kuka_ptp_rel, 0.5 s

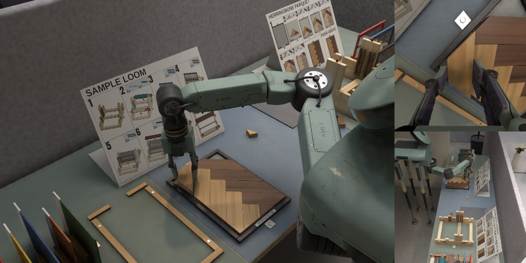R joints 53 109 -86 111 -69 94 103, 656 16 871, -9 -9 -99, -70 -70 13, 43. Torso joints 586. Base. Camera 16 565 1677, 58 -54 -62, -68 -73 0

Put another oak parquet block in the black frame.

PTP_REL {A1 0.34, A2 -0.33, A3 -0.46, A4 0.73, A5 -0.48, A6 -0.53, A7 0.21}
GRIP(33.6)
